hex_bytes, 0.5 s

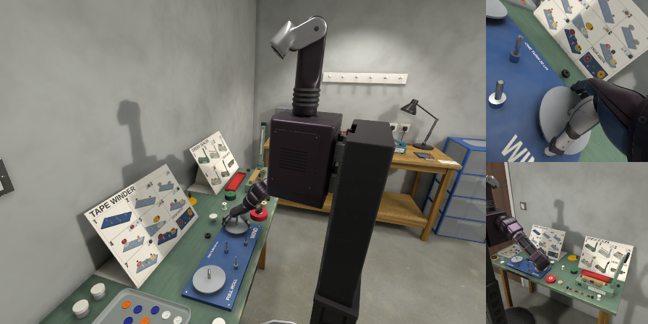R -21 654 838, -2 100 -3, -100 -2 4, 81, tips 13 -17 100, 18 95 101, 3 96 102, -11 93 101, -24 87 86. Base. Camera 686, 0 38 93, 100 -1 0

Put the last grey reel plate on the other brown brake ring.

7FC7F68138008008000008217847D780D87F7D07F385D7E67F68727DA8008197F3800800800
